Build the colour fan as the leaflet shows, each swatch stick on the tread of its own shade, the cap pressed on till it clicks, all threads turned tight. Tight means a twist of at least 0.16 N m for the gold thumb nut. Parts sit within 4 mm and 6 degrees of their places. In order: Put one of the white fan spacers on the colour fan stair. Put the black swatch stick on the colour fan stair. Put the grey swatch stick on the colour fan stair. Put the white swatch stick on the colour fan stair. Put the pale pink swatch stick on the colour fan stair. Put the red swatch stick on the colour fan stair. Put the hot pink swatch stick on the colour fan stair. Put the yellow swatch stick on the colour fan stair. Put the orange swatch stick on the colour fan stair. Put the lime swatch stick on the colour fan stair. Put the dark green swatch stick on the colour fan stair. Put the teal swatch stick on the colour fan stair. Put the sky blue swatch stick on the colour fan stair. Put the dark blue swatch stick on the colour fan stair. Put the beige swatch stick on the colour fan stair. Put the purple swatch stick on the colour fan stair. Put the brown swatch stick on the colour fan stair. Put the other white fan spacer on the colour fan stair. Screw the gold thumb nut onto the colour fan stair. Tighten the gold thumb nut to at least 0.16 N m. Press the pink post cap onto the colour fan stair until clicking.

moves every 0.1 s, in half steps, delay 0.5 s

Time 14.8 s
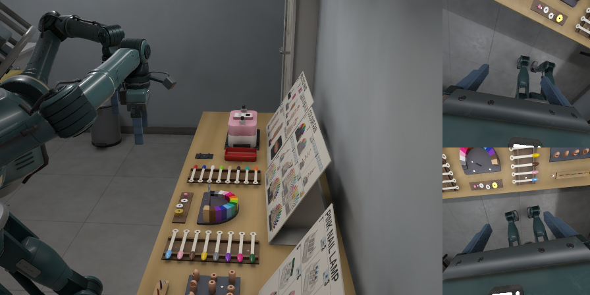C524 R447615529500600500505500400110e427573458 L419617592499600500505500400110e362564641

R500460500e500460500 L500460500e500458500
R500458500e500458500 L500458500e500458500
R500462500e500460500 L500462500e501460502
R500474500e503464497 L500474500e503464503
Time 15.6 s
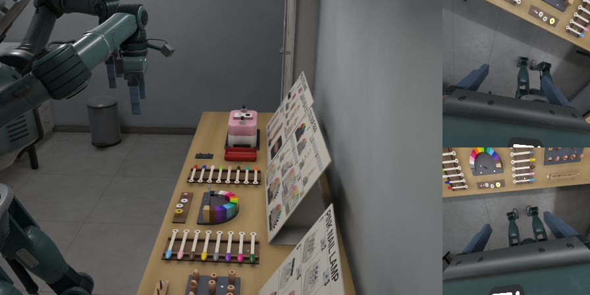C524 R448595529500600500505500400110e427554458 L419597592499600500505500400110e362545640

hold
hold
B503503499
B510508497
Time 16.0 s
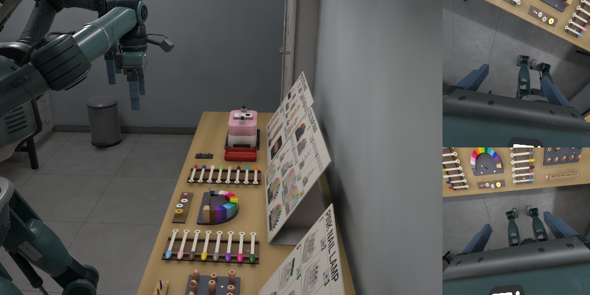C524 R448594529500600500505500400110e428550458 L419595592499600500505500400110e362541641

B517513495
B523518493
B529523491
B534527489
B538530488
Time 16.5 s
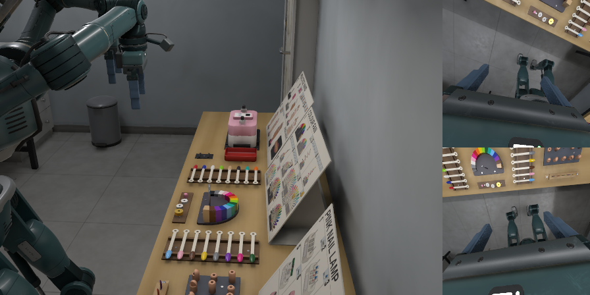C524 R448593529500600500505500400110e428550458 L419595592499600500505500400110e362541641

B541533487
B544535486
B545535486
B544535486
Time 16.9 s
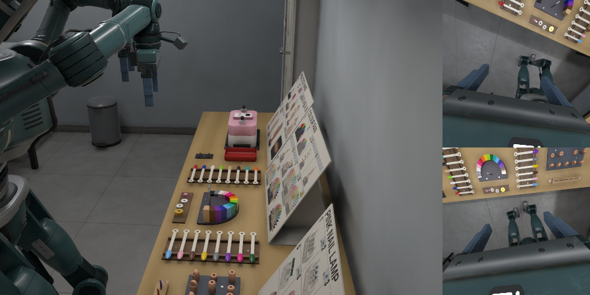C524 R457593535500600500503500400110e436550464 L430595599499600500503500400110e374541649

B543534486
B541532487
B538530488
B533527489
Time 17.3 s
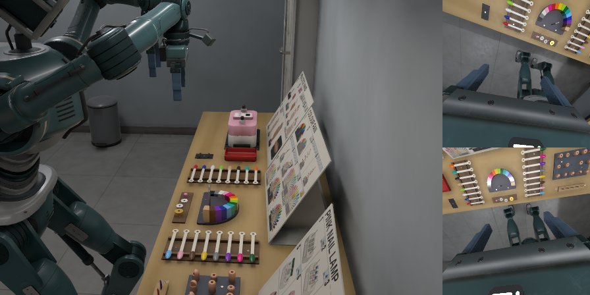C524 R475593545500600500499500400110e451550476 L450595610499600500499500400110e396541662

B528522491
B522518493
B516513495
B510508497
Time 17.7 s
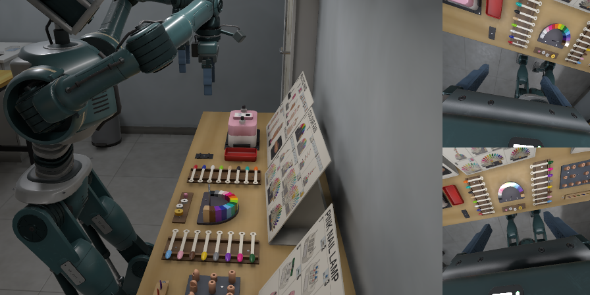C524 R494593556500600500494500400110e467550487 L472595622499600500495500400110e421541676

hold
hold
hold
hold
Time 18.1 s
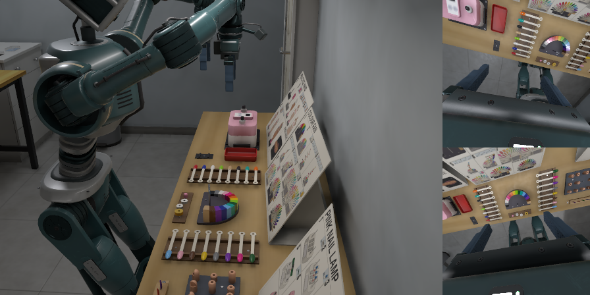C524 R508593562500600500492500400110e478550494 L487595629499600500492500400110e437541685

hold
R489524500500510500460 L502524521500494500460
R475552502500520500460 L504550542500486500460
R464580502500530500460 L506574562500480500460
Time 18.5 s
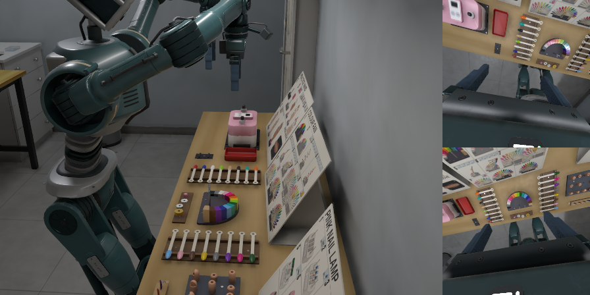C524 R510593563500600500491500400110e481550496 L490595630499600500492500400110e441541686

R458596502500538500460 L507590575500476500460
R453604502500542500460e507522484 L507596581500474500460
R451602502500542500460e506520489 L506594579502476499460
R462580502502532499460e506516498 L505574561502480499460
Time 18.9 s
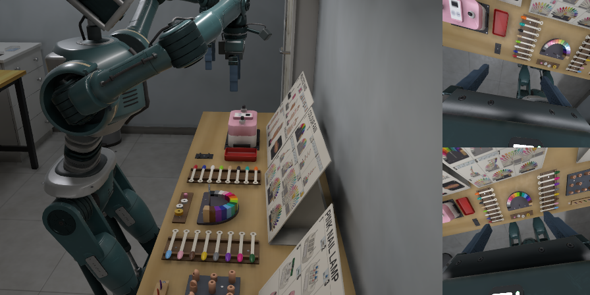C524 R509595563500600500488500401109e481550495 L490597632499600500493500400109e440542687

R474554500500522500467 L505552539502486499460e497616519
R480542499500518500500 L504540531503490501465e506644509
R481540501501516502500 L502540532501490502500e503634497
R481544501500516500500 L502544532501486502500e491594493
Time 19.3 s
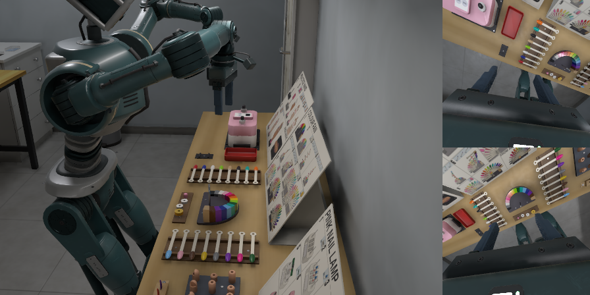C524 R500615564500600500462500407072e482555491 L492615647499600499511499401072e436560698

R470566501500526500500 L511564506502472499500e499542492
R458592502500538500500 L521588477502454499500e515534490
R453606502502542499500 L528594446502444499500e541574473
R451608501502542499500 L532588420500442500500e561590458
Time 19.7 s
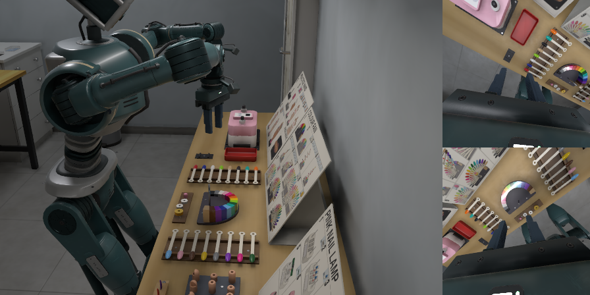C524 R493629564500600500445500417036e483558491 L493628657500600500521500402036e435589703

R451606501502542499500 L533582407499444498500e567570453
R451606501500542500500 L532582407501444497500e561564449
R451604502500544500500 L530584410499442498500e552576436
R453602502502542499500e511584528 L530586410499442498500e543582424
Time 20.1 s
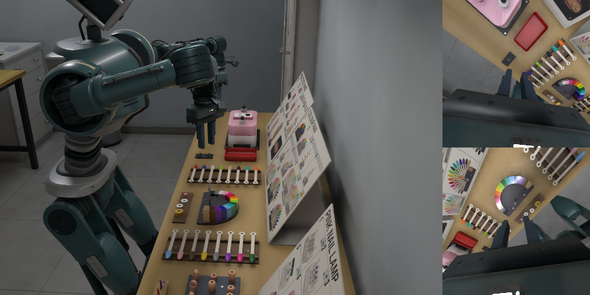C524 R488641564500600500432500427030e486563494 L495639659500600500537500407019e436603701

R460586501502536499500 L530586410500442500500
R468564500500526500500 L529582411500444500500
R483536500500516500500 L526570425499452498500
L518554443499462498500
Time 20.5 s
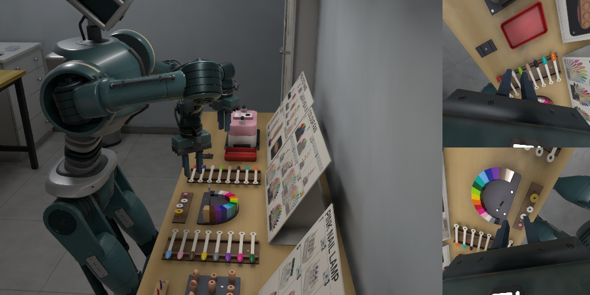C524 R477665564500600500412500452030e490574501 L502659642500600500573500431019e450621690

L511532468499478498500
hold
hold
R500500500
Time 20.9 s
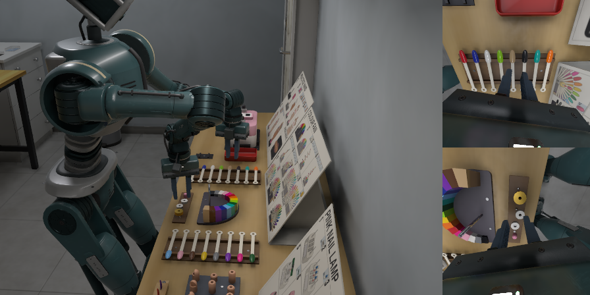C524 R466686564500600500402500480030e491590507 L509679620499600500596501473019e458638673

hold
R497512497 L504508500
R493522494 L507514501
R494524496 L506516500
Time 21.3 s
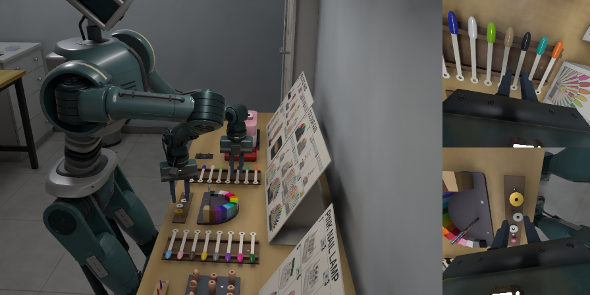C524 R465688564500600500401500483030e491592507 L512687612500600500600500491019e460643664

R497518499 L502516499
R500512500 L500512500
R500506500 L500506500
R500504500
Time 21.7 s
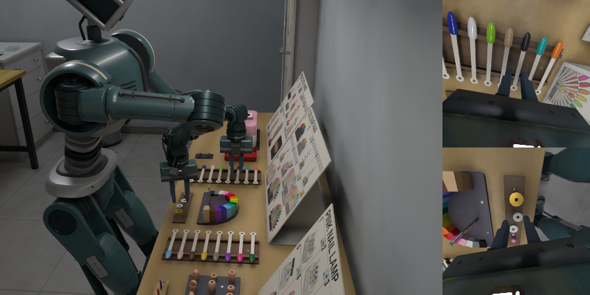C524 R465689564500600500401500483030e491592507 L513687612500600500600500491019e460643665

hold
hold
R500498500500500500469 L500500500500500500480
hold
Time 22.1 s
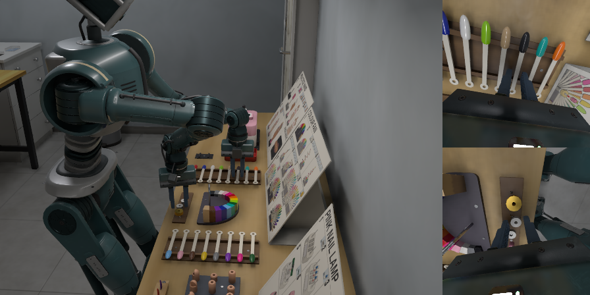C524 R464693563500600500401500483030e491596507 L513691612500600500600500491019e459644664

R500500500
hold
hold
hold
